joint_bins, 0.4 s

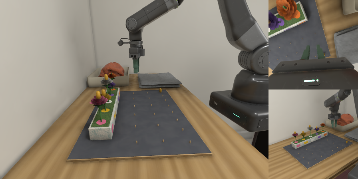R joints 20 40 77 0 63 4, 544 -243 152, 1 0 -100, -40 -92 0, 23. Torso joints 441. Camera 673 522 309, -14 -94 -33, -99 16 -3

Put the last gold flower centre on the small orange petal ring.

144 115 182 128 88 80 54 128
